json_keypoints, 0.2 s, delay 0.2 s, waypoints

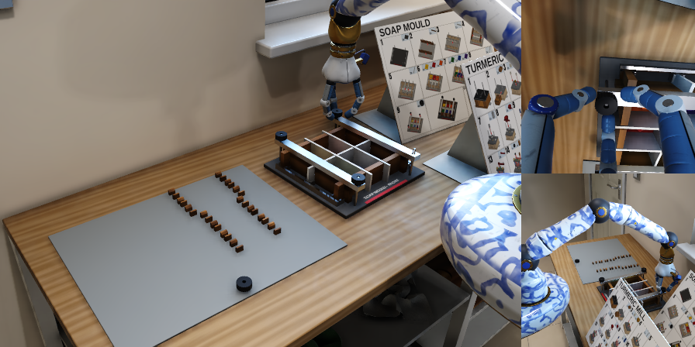R 626 -163 85, -1 -1 -100, -84 55 0, 34, tips 0 -25 146, 22 13 147, -21 13 147. Base. Camera -46 839 662, 57 -62 -54, -73 -68 1
{"arm": {"points": [626.5, -162.3, 205.1, 648.2, -177.9, 85.0, 602.8, -148.3, 85.2], "thumb": [0.0, -24.9, 146.4], "index": [21.8, 12.8, 146.6], "middle": [-21.4, 12.8, 146.8]}, "base": [0.0, 0.0, 0.000]}

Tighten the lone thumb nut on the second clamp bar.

{"arm": {"points": [626.8, -162.7, 206.9, 651.8, -165.6, 86.8, 600.8, -161.5, 86.9], "thumb": [0.0, -22.9, 146.4], "index": [19.8, 11.8, 146.6], "middle": [-19.4, 10.8, 146.8]}, "base": [-0.1, -0.3, 0.000]}
